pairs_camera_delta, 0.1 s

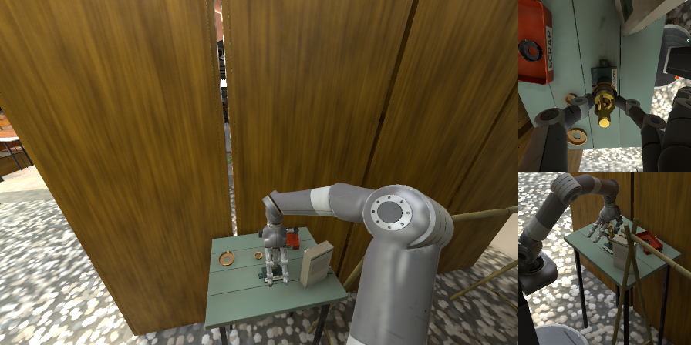R 63 370 763, 0 91 42, 7 42 -91, 32, tips 0 -29 177, 30 121 160, 0 26 179, -30 124 157. Base. Camera 776, 0 -91 -42

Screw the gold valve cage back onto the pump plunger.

position x=+0 y=+0 z=+0 rotation rx=+0.0 ry=+2.3 rz=+1.0 grip=-16 thumb thumb_x=+0 thumb_y=+3 thumb_z=-2 index index_x=+0 index_y=+4 index_z=-3 middle middle_x=+0 middle_y=-6 middle_z=-3 ring ring_x=+0 ring_y=+0 ring_z=+1 | base forward=+0 left=+0 turn_left=+0.0
